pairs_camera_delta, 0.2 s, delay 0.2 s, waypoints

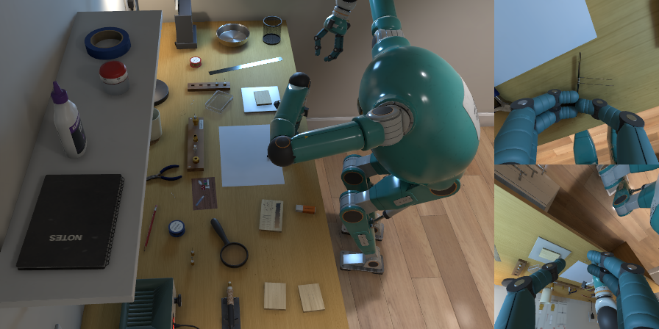R 284 -408 1890, -33 83 45, 69 53 -48, 31, tips 0 -25 146, 12 24 147, -12 24 147. L 172 -115 1877, -2 68 74, 39 -68 63, 0, tips 0 7 129, 12 -6 131, -12 -6 130. Base. Camera 1294, 1 -68 -73

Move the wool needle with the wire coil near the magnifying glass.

R: position x=+0 y=+0 z=+0 grip=+1 thumb thumb_x=+0 thumb_y=+1 thumb_z=-1 index index_x=+0 index_y=+1 index_z=+0 middle middle_x=+0 middle_y=+1 middle_z=+0 | L: position x=-12 y=-27 z=-18 rotation rx=+2.4 ry=-8.5 rz=-6.2 thumb thumb_x=+0 thumb_y=-2 thumb_z=-2 index index_x=+0 index_y=+2 index_z=-1 middle middle_x=+0 middle_y=+2 middle_z=-1
